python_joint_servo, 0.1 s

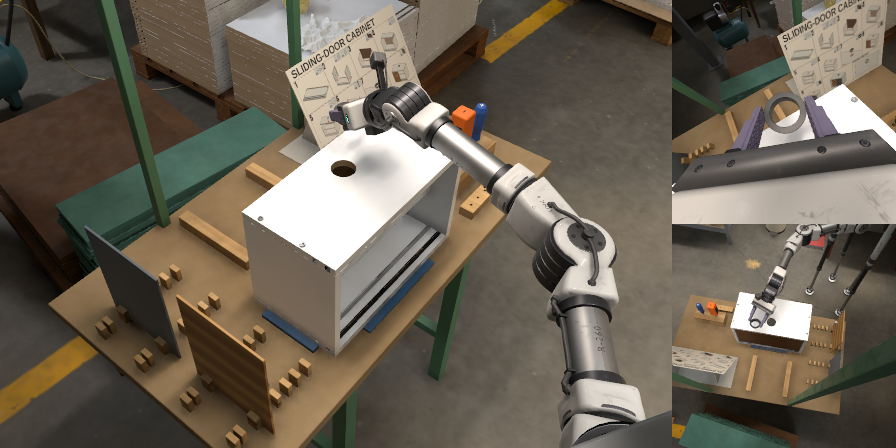R joints 33 90 -83 56 -109 42 18, 1087 -23 346, 81 16 -56, 19 -98 1, 56. Torso joints 667. Base. Camera 111 334 1114, 65 -22 -72, -32 -95 1
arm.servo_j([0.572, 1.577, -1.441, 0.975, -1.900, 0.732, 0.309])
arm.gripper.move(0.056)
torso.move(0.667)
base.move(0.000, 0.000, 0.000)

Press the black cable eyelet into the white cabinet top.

arm.gripper.move(0.046)
base.move(-0.014, 0.033, -0.027)
